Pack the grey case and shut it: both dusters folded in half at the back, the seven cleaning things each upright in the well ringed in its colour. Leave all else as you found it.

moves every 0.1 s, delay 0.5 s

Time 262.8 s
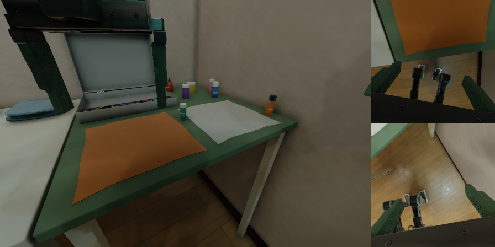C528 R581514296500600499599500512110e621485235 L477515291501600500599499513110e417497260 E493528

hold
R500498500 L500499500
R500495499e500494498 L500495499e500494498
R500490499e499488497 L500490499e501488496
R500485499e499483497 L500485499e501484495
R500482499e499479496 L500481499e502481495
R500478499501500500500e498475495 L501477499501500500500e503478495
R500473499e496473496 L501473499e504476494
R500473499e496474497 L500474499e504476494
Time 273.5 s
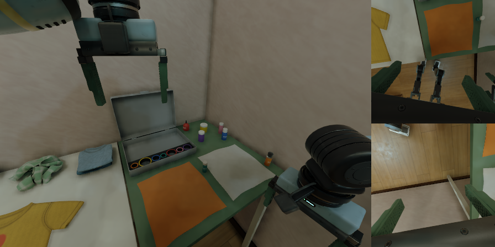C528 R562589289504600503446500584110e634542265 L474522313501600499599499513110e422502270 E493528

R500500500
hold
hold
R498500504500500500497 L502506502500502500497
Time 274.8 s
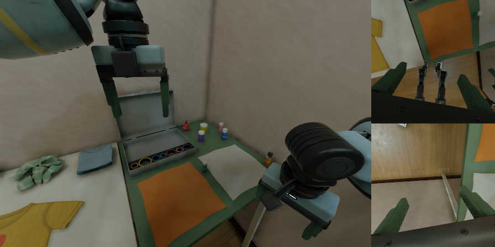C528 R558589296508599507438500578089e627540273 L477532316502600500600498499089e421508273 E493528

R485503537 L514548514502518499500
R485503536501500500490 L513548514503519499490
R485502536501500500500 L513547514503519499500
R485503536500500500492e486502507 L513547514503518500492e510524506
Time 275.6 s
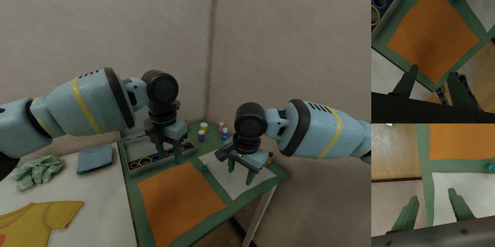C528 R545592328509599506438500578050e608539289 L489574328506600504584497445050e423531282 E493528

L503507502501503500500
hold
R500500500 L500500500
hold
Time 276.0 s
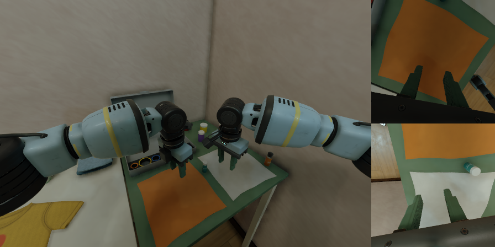C528 R539593343509599506438501578039e596540295 L494594334508599506567499426039e428541285 E493528

B501499499
B509497489
B522492472
B536486455
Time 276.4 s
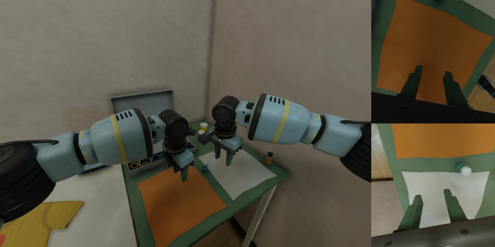C528 R538593347509599507438500578039e593540296 L496599335508599507562500421039e430544285 E493528

B545483446
B547483444
B540485451
B526490467
R500498497500500500500 B511496486
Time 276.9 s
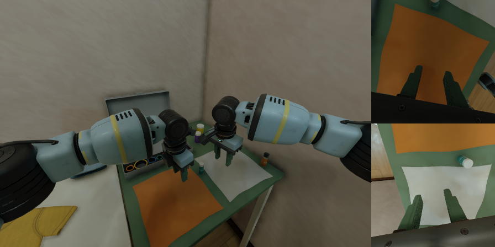C527 R538593347509599508438500578039e594540298 L496598336509599507562500422039e430544287 E493528

hold
hold
hold
hold
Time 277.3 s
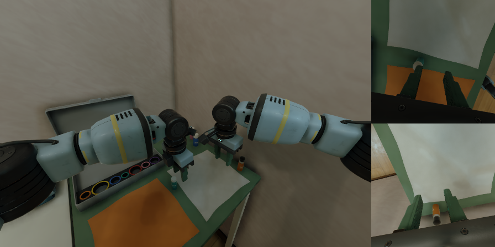C528 R538594346509599507438500578039e593540295 L495599335508599506562500422039e430544284 E493528

hold
hold
hold
R499502505
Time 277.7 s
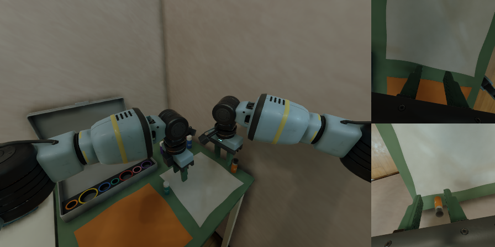C528 R538593347509599507438500578039e593540297 L496598335508599507562500422039e430544286 E493528

R499504511 L500501500
R497507521 L499502500
R495509530 L499502500
R494510533 L499502500
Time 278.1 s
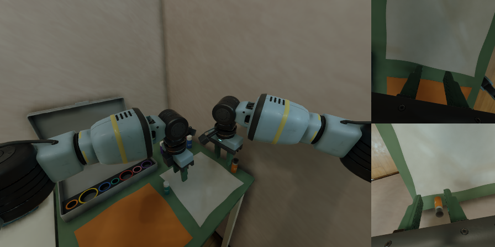C528 R538594347509599507438500578039e593540296 L495599335508599507562500422039e430544285 E493528

R494510532 L499502500
R496507525
R498504516 L500501500
R499502507
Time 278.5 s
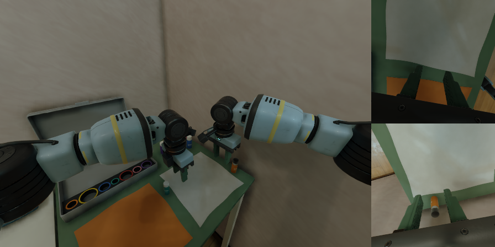C528 R537595352509599507438500578039e589541298 L495599335508599507562500422039e429544285 E493528

hold
hold
R501501500 L500501500
R501508500 L500507500
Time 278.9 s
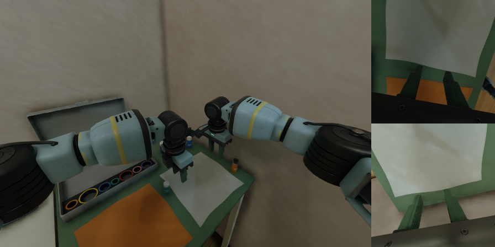C528 R535599365509599506438501578039e577544300 L495600335508599507562500422039e429545285 E493528

R501516500 L500515500
R501527500500501501500 L500526501
R502535499 L500534501
R502539499 L501537501
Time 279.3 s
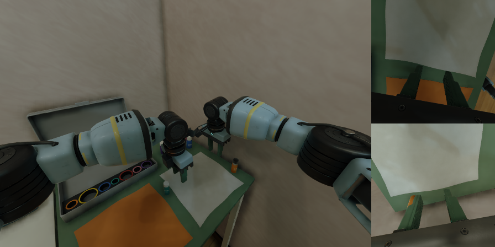C528 R535600367509599507438500578039e575545301 L495600335508599507562500422039e429545285 E493528

R501536500 L501534501
R500528500 L500527500
R500519500 L500520500
R501511500500500500500 L500512500
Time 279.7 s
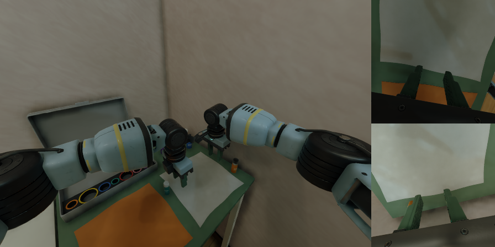C528 R535609366508599507438500579039e576548301 L495608335508599507562500422039e429548285 E493528

R501506500 L500506500
L500505500500501500500
R500505500 L500504500
R500504500 L500503500
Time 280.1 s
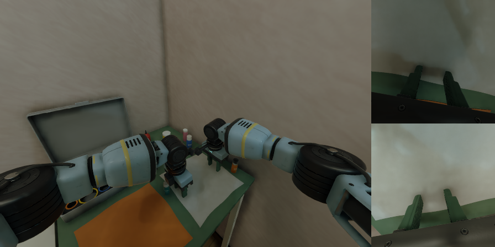C528 R536622366508599507438500579039e575556300 L495622335508599506562500422039e431557285 E493528

hold
hold
R501503500500500500490 L500503500500500500490
R501503500500500500490 L500502500500500500490
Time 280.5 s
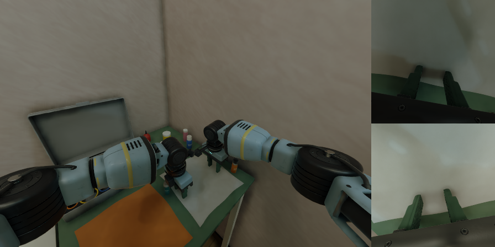C528 R536623367508599507438500579039e575558301 L495623336509599507562500421038e431558285 E493528

R500503501500500500490 L500502500500500500490
R500503501500500500490 L499502501500500500490
R500503500500500500490 L499503501500500500490
R500503500500500500490 L499503500500500500490
R500503500500500500493 L499502500500500501490
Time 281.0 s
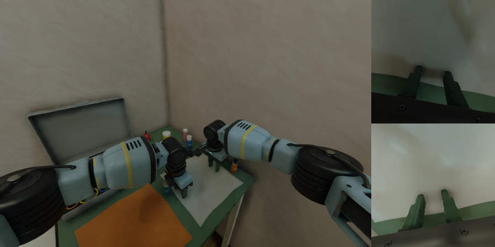C528 R536623366508599507438500579029e575557301 L495622336509599507562500421032e431558285 E493528

R500503501500500500495 L499503501500500501495
L499503501500500500495
hold
hold
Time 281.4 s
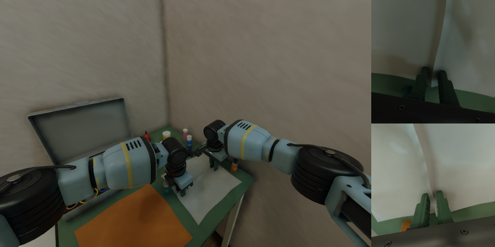C528 R536623366508599507438500579011e575558301 L495623336509599507562500421013e431558285 E493528

hold
hold
hold
hold
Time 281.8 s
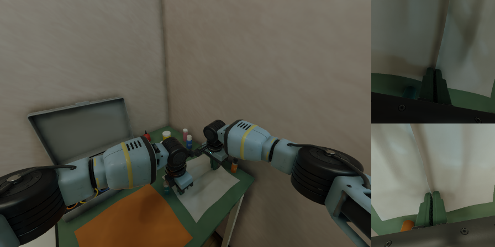C528 R536623366509599507438500579003e575557301 L496623336509599507561500421002e431558285 E493528

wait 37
R500496500 L498496500
R500488500 L498488500
R500477501 L499476500
R501468500 L500468499
R501463500501500501500 L500464499501500501500
R500462500502500502500 L500463500502500503500
R501462500504500503500 L500462500503500504500e504474501
R501460500505500504500e515479497 L500461499504500504500e503472500
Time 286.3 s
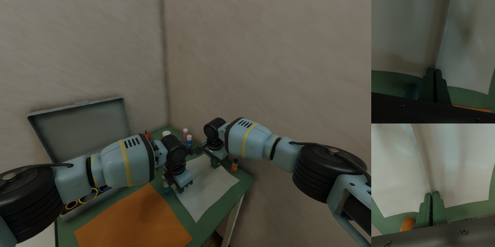C528 R536620366508599507438500579002e575556300 L495619335509599507562500421002e430557285 E493528

R501459499505500504500e515479496 L500459499505499505500e503474498
R500458499506500505500e515481496 L500458499505499505500e505474497
R500458500507500506500 L499458500506500506500e507472497
R499458499507501508500 L497458502507501508500
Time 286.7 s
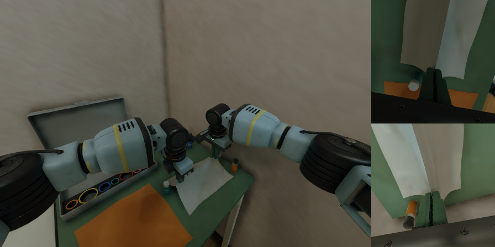C528 R536604366506599509438497579002e578550300 L495603336506599510561504421002e429549285 E493528

R497466496507504510500 L491466504507505511500
R494477494507508512500 L484476508507508512500
R491486493507512512500 L479487511507511512500
R489493492507514510500 L476493513508513510500
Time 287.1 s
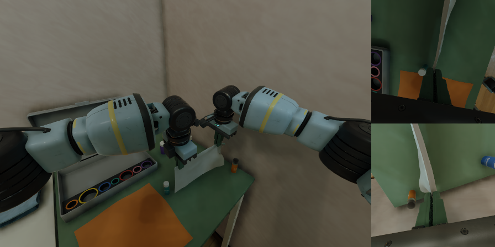C528 R536586366499598518439485578002e585541299 L495585335499598517562514422002e431538285 E493528

R487496490509514508500 L476496513509515508500
R487496490510514506500 L477496513510515506500
R488496490510513504500 L480497512510513504500e474496493
R489497491509512503500e501496499 L482497511509512503500
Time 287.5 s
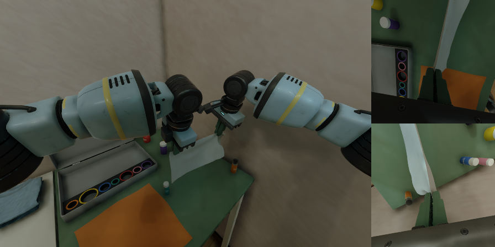C528 R534573364486595529450468580002e593537296 L490572338487595529551531420002e433528283 E493528

R492498493507509502500 L487497508507509502500
R495497496504506501500 L493497505504505501500
L497499503
L499500501501501500500
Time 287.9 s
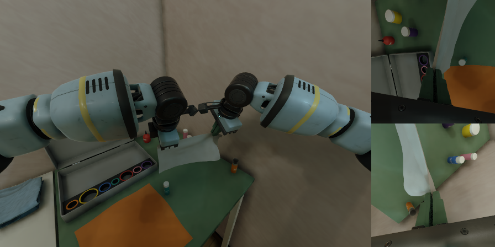C528 R529571360484588545472452583002e599539294 L480570344484588545529548417002e424526281 E493528

hold
hold
hold
hold
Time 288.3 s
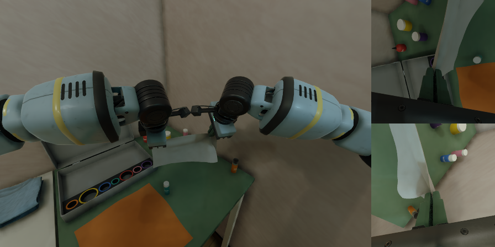C528 R525569357488583554483444581002e599537293 L476569347488583554518555419002e416525279 E493528

R500500500501500500500
B500500502
B500498510
B502495523
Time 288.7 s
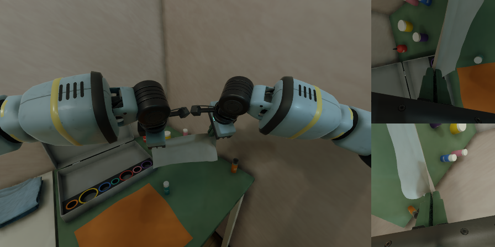C528 R525569357488583554483444581002e599537293 L475569347488583555518556419002e415525279 E493528

B503492538
R500501501 B505490551
B506488560
B506487567
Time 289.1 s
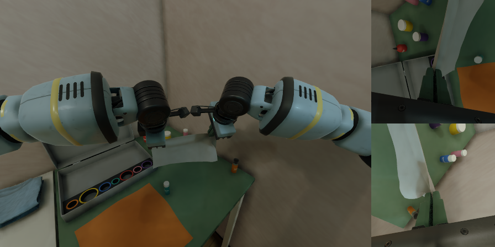C528 R525569357488583555483444581002e599537293 L475569347488583555518556419002e416525279 E493528

B506486572
B507486573
B507487571
B506488564
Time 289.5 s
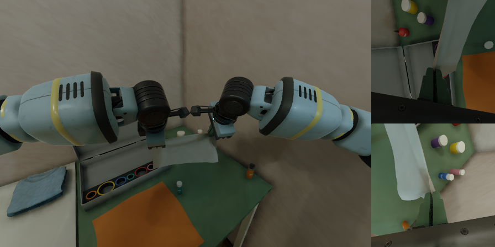C528 R525569357488583555483444581002e601537291 L475569347488583555518556419002e417525280 E493528

B505489556
B504491545
B503494533
B501497518
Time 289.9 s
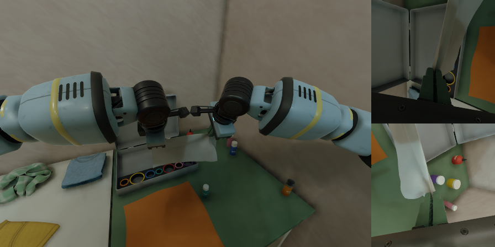C528 R525569357488583555483444581002e601537291 L475568347488583555518556419002e417525281 E493528

hold
hold
hold
hold
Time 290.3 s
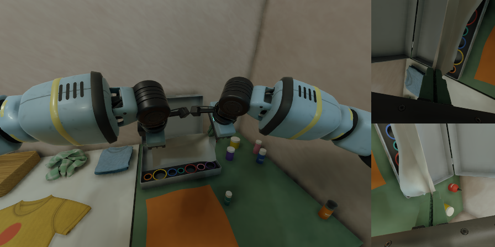C528 R525569357488583555483444581002e600537292 L475569347488583555518556419002e416525280 E493528

hold
hold
hold
hold
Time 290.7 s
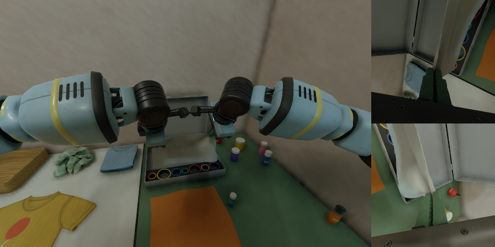C528 R525569357488583555483444581002e599537294 L475569347488583555518556419002e415525279 E493528

hold
hold
hold
R499502503502500500500 L500502503502500500500
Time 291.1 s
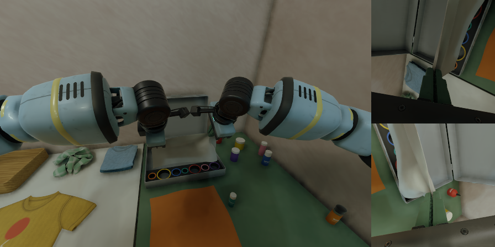C528 R525569357488583555483444581002e599537293 L475569347488583555518556419002e415525279 E493528

R499505508505500501500 L499505508505500501500
R498509515510500502500 L497510515510500502500
R497512521514500503500 L497513522514501503500
R496515525516500504500 L497515526516501503500
